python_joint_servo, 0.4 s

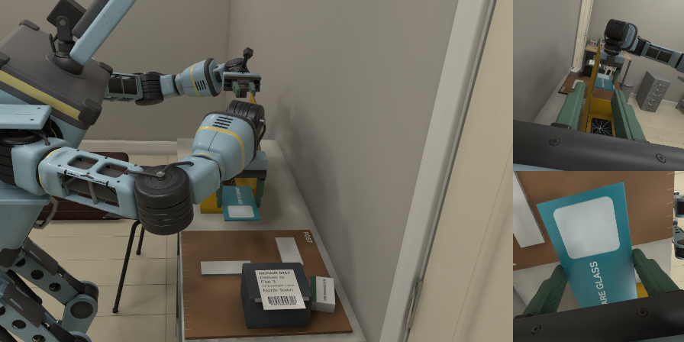R joints 119 40 -78 101 92 -101 -28, 517 -191 102, 0 1 -100, -100 1 0, 79. L joints 92 47 -43 78 149 -73 111, 577 205 242, -1 -100 0, -100 1 0, 34. Torso joints 372. Base. Camera 341 -1285 717, 17 88 -43, 99 -15 8
right.servo_j([2.083, 0.691, -1.365, 1.755, 1.609, -1.763, -0.493])
right.gripper.move(0.079)
left.servo_j([1.602, 0.827, -0.755, 1.368, 2.597, -1.270, 1.933])
left.gripper.move(0.034)
torso.move(0.372)
base.move(0.000, 0.000, 0.000)

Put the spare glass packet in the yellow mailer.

right.servo_j([2.100, 0.420, -1.381, 1.696, 1.626, -1.748, -0.277])
right.gripper.move(0.077)
left.servo_j([1.606, 0.828, -0.755, 1.370, 2.598, -1.269, 1.936])
torso.move(0.371)
